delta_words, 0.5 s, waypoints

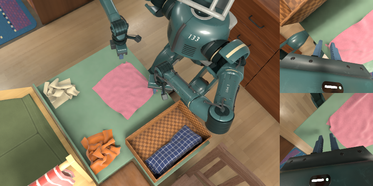R -48 1145 739, 1 100 0, 24 0 -97, 22. L 138 1153 540, 0 100 1, -99 0 13, 27. Base. Camera 1212, 4 91 42, 100 -4 0

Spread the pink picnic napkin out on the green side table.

R left 17 up 13 near 67 cw 12 close 9 L right 1 down 6 away 12 tipaway 0 close 14
